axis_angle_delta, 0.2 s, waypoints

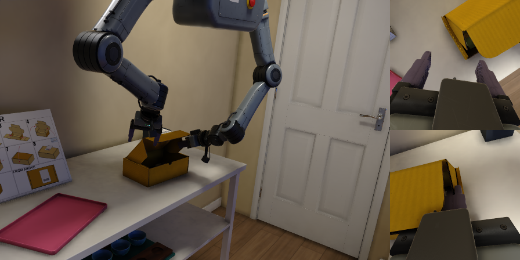R 222 -132 128, 90 -1 -43, -2 -100 -3, 2. L 190 132 207, 47 -25 -85, -64 -76 -14, 84. Base. Camera -756 1009 610, 60 -75 -26, -76 -64 9

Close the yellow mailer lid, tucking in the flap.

right position: 0.0 0.0 -0.1; rotation: 0.41 0.87 0.25 0.4; gripper: 0.3
left position: 0.5 -0.5 1.8; rotation: -0.04 0.52 -0.86 11.7
base: 0.0 0.0 0.0
